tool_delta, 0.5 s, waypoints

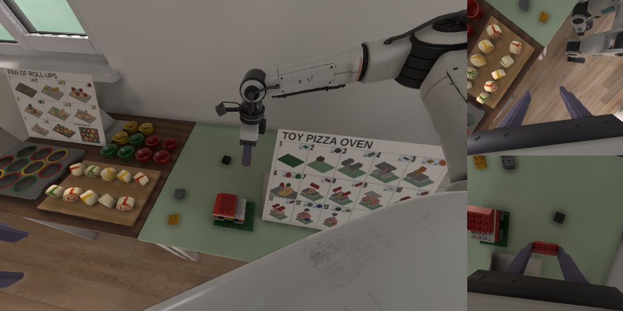R 49 436 367, 0 100 1, 15 -1 99, 63. L -427 355 45, 0 100 0, 58 0 -81, 76. Base. Head -20 50. Camera 533, 0 77 64, 100 0 0

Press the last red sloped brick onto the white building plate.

R503357486501500501488 L500500500500500500501 B500500500 E501500
